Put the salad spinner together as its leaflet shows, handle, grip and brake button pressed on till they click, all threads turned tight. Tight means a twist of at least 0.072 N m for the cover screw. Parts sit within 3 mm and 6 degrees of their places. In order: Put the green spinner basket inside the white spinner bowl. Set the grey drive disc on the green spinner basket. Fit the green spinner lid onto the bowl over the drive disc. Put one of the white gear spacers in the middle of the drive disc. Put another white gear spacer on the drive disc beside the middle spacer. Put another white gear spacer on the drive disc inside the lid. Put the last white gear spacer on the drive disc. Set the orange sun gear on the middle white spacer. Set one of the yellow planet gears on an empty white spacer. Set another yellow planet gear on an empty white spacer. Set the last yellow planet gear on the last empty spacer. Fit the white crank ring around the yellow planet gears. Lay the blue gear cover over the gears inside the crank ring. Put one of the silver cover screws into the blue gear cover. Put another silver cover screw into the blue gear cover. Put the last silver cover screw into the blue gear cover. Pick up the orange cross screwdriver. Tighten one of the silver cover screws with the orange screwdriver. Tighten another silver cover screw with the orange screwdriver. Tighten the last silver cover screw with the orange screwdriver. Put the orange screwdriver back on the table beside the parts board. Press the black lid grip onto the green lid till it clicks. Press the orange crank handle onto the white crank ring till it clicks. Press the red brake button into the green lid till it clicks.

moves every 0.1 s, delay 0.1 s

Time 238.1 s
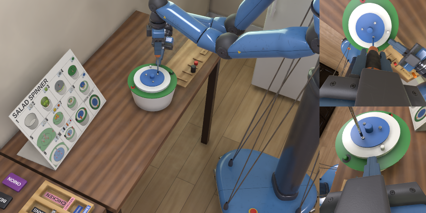C548 R494836612479557420403499525000e579791629 L494800595499600499474501596030e559755550

L500500500500443499500
L500500500500443500500
L499501500500447500500
L499505500500467500500
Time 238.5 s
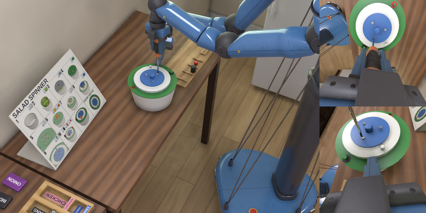C548 R494836612479557420403499525000e579791629 L494800594500600499410501543030e558755550

L499507500500493500500
L499506501500523500500
L499503501500546500500
L499503501500556500500
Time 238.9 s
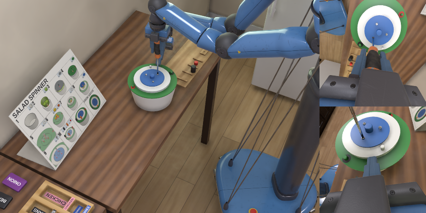C548 R494836612479557420403499525000e579791629 L494802594500600499412501548030e559756550

L499503501500558499500
L499503501500558499500
L499503501500558499500
L499503501500559499500
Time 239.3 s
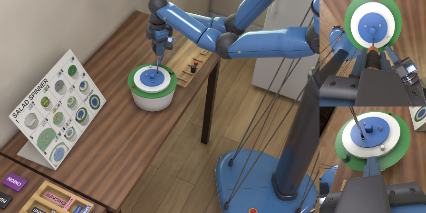C548 R494836612479557420403499525000e579791629 L494802595499600499479501598030e559756550

L500503501500559499500
L500503501500559500500
L500503500500555500500
L500503500500534499500
